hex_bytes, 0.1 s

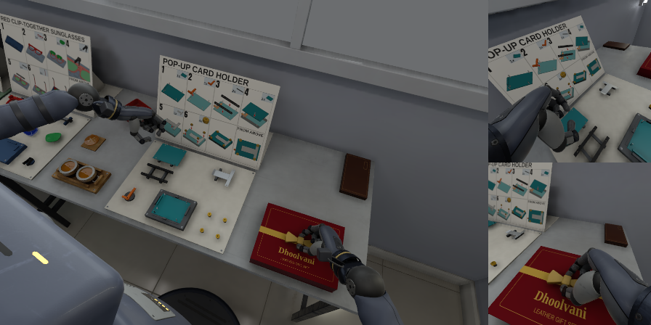R 191 727 240, -52 83 19, 33 -1 94, 9, tips 16 29 124, 16 61 125, 7 45 63, -10 42 56, -22 42 51. L -259 645 533, 30 90 -30, -72 0 -70, 9, tips 17 -30 107, 17 -64 108, 7 -43 74, -10 -40 66, -22 -39 59. Base. Camera 785, 3 82 57, 100 -4 0

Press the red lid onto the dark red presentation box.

7F07FA818800800800FFF800800800800800800800800800800800800800800800800800800800800800E84800800800800800800800800800800800800800800800800800800
